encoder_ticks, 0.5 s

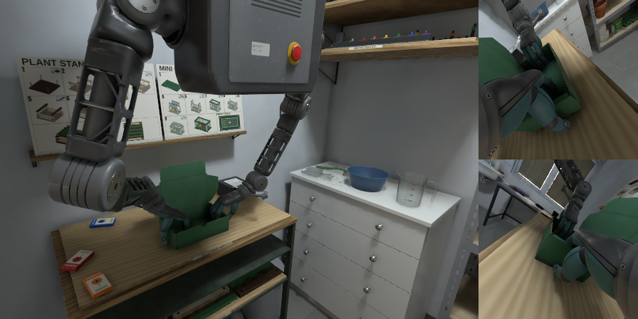R joints 38 41 -117 77 33 29 3, 257 -113 905, 7 39 -92, 14 91 39, 7, tips 15 40 120, 21 62 123, 4 62 124, -12 65 121. L joints -10 23 -36 90 48 -52 -71, 259 85 911, -1 5 -100, -2 100 5, 61, tips 15 -8 124, 21 -86 125, 4 -83 125, -12 -86 122. Torso joints 697. Base. Camera -505 443 1446, 73 -62 -29, -64 -77 2
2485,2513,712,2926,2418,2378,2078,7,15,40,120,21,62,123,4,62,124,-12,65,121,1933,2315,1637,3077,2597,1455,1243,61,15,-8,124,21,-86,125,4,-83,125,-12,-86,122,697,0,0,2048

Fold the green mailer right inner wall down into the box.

2510,2539,696,2977,2441,2372,2058,29,15,23,123,21,73,125,4,74,125,-12,76,122,1933,2312,1633,3071,2577,1452,1254,62,16,-8,124,20,-80,125,3,-91,127,-12,-86,122,695,0,0,2048
